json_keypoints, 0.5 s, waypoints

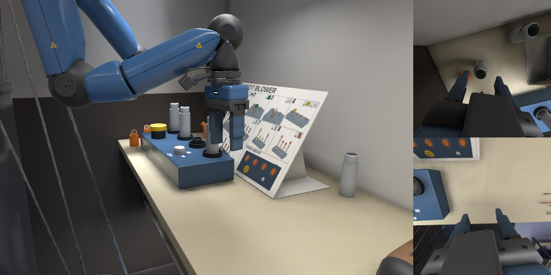R 445 -289 167, 3 -1 -100, 31 -95 2, 60. L 625 347 141, 14 -5 -99, -28 -96 0, 60. Base. Camera 238 -887 330, 25 94 -24, 97 -26 1
{"right": {"points": [441.3, -287.3, 286.8, 432.0, -250.6, 166.1, 457.2, -326.8, 167.7]}, "left": {"points": [608.4, 352.1, 259.6, 613.9, 308.1, 141.1, 636.4, 385.1, 140.7]}, "base": [0.0, 0.0, 0.000]}

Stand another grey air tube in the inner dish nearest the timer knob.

{"right": {"points": [440.8, -287.5, 287.0, 431.6, -250.7, 166.2, 456.8, -327.0, 167.8]}, "left": {"points": [615.3, 354.3, 259.9, 619.8, 310.6, 141.2, 644.4, 387.0, 141.2]}, "base": [0.1, 0.0, 0.000]}
